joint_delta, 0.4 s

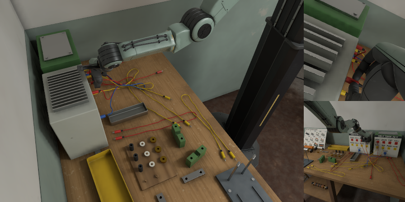R joints -17 42 49 -39 -85 102, 787 74 161, 22 2 -97, 18 -98 2, 0, tips 23 43 129, 24 67 131, 8 54 76, -14 52 67. Torso joints 808. Base. Camera 647 813 827, -10 -66 -74, -99 15 -1

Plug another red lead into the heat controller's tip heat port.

R501520461500514510500t501512495i502489494m500500500r500500500 B500500500
